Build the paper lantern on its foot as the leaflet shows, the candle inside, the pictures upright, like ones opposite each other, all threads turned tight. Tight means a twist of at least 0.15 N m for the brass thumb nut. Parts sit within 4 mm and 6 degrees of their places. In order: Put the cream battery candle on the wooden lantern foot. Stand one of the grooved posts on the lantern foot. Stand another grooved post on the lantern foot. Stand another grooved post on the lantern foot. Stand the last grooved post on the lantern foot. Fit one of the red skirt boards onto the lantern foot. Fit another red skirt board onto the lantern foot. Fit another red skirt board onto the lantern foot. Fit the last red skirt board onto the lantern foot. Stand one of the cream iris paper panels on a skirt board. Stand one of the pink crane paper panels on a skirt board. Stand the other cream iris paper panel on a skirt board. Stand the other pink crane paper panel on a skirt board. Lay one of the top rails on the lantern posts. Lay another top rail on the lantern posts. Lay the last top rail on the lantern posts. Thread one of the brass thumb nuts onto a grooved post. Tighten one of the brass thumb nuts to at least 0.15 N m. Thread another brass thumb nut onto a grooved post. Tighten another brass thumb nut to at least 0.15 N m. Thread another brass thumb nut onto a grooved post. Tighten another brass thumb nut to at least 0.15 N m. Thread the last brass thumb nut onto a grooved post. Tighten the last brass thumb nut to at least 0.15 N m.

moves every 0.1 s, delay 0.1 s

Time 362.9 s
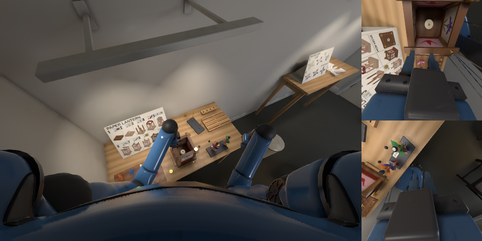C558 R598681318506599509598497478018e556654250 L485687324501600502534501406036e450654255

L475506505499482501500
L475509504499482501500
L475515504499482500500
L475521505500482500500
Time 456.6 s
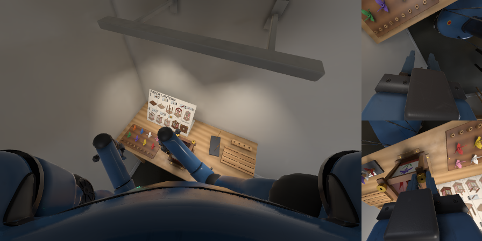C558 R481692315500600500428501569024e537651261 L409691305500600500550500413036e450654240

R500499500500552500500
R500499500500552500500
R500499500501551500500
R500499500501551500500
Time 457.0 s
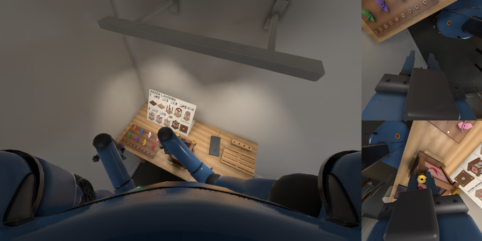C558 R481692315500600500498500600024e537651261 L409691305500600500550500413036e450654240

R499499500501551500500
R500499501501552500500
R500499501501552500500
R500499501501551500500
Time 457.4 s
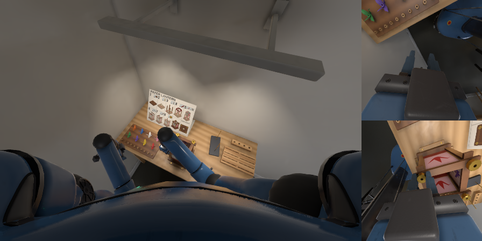C558 R481692315500600500569500572024e537651261 L409691305500600500550500413036e450654240

R500499501501551500500
R500499501501551500500
R500499501500552500500
R500499501500552500500
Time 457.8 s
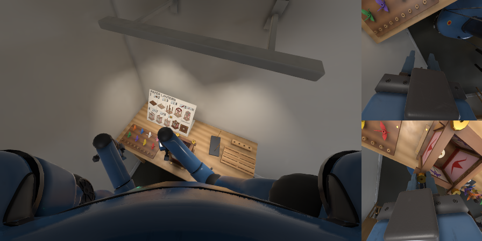C558 R481692315500600500600500503024e537651261 L409691305500600500550500413036e450654240

R501499501501551500500
R501500500501551500500
R501500500501552500500
R501500501500551500500
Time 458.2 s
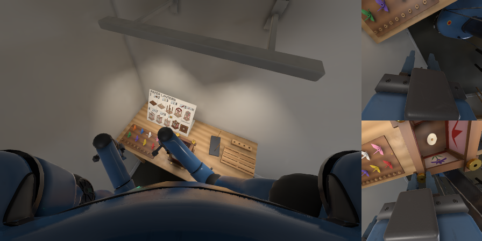C558 R481692315500600500572500431024e538651261 L409691305500600500550500413036e450654240

R501500501500551500500
R501500500501552499500
R501500500501552499500
R501500500500551500500
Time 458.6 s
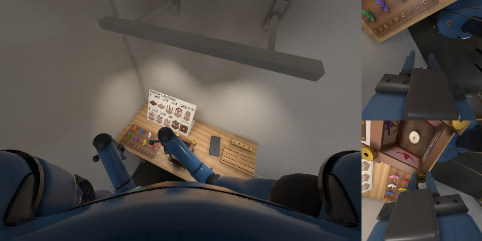C558 R481692315500600500502500400024e538651261 L409691305500600500550500413036e450654240

R500500500500547500510
R500499500500530500500
hold
hold
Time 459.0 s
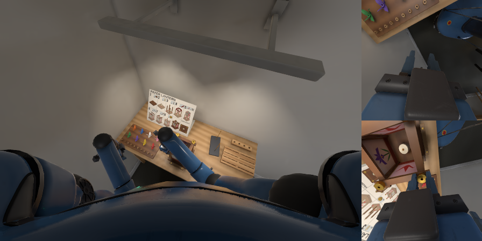C558 R481692315500600500449500414025e537651261 L409691305500600500550500413036e450654240

hold
R500500500
hold
hold
R500500500500478500500
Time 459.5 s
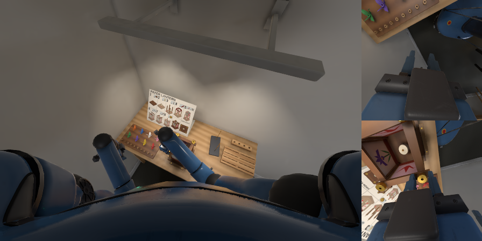C558 R481692315500600500449500414034e537651261 L409691305500600500550500413036e450654240

R500500500500457500500
R500500500500450500500
R500500499500449500500
R500499499500448500500
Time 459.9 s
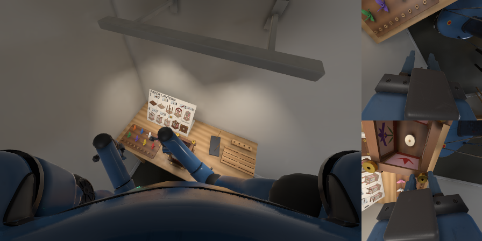C558 R481692315500600500517500402034e537651261 L409691305500600500550500413036e450654240

R500499500500448500500
R500500500500449500500
R500500500500449500500
R500500500500448500500
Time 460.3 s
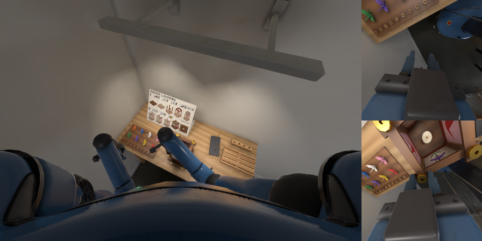C558 R481692315500600500582500443034e537651261 L409691305500600500550500413036e450654240

R500500500500448500500
R501500500499449500500
R501500500499449500500
R500499500500449500500
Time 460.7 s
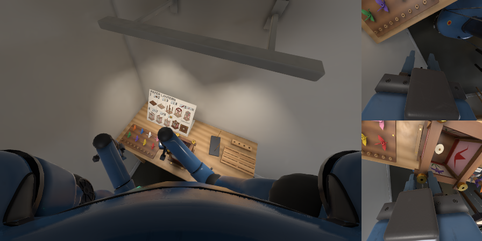C558 R481692315500600500598500518034e538651261 L409691305500600500550500413036e450654240

R500499500500449500500
R500500500500449500500
R500500500500449500500
R500500499500448500500
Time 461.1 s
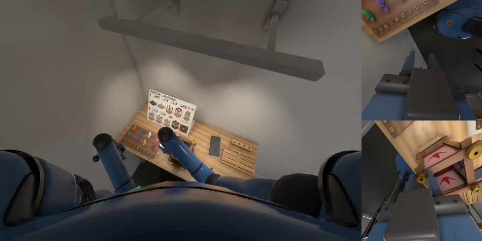C558 R481692315500600500557500582034e537651261 L409691305500600500550500413036e450654240

R500500500500449500500
R500500500500449500500
R500499500500449500500
R500499500500449500500
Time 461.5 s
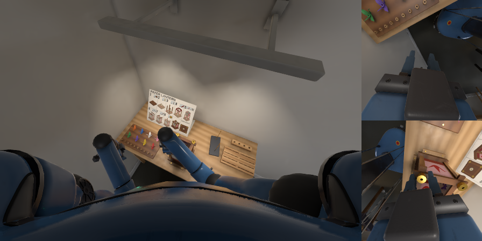C558 R481692315500600500482500598034e537651261 L409691305500600500550500413036e450654240

R500500500500449500500
R500500500500448500500
R500500500500452500500
R500500500500471500500
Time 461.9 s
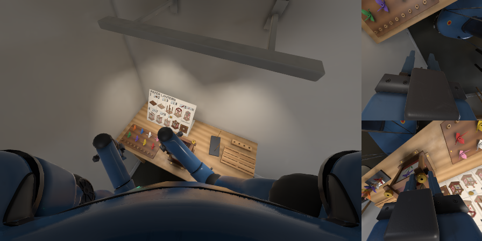C558 R481692315500600500419500559034e537651261 L409691305500600500550500413036e450654240

R500500500500490500500
hold
R500499500500500500467
hold
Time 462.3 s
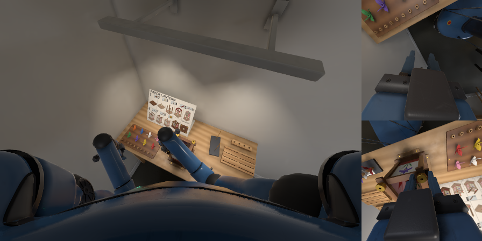C558 R481692315500600500414500551034e537651261 L409691305500600500550500413036e450654240

hold
R500500499
hold
hold
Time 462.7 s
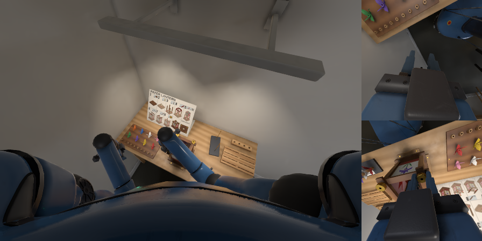C558 R481692315500600500414500551024e537651261 L409691305500600500550500413036e450654240

R500500500
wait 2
R500500500500522500500
R500500500500544500500
R500500500500551500500
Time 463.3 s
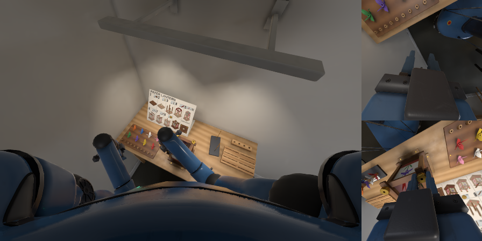C558 R481692315500600500435500576024e537651261 L409691305500600500550500413036e450654240

R500500500500551500500
R500500500500551500500
R500500500501551500500
R500500500501551500500
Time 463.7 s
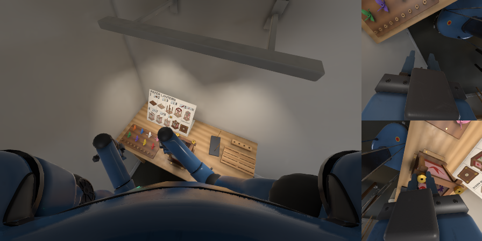C558 R481692315500600500508500600024e538651261 L409691305500600500550500413036e450654240

R500500501500551500500
R500500501500551500500
R500500500501552500500
R500500500501552499500
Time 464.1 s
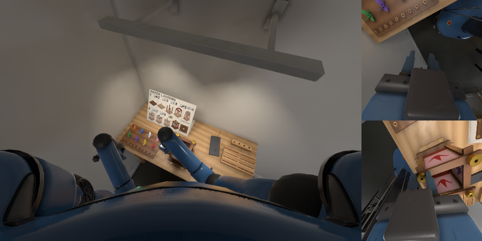C558 R481692315500600500576500565024e538651261 L409691305500600500550500413036e450654240

R500500501500551500500
R500500501500551500500
R500500501501552500500
R501500501501551500500
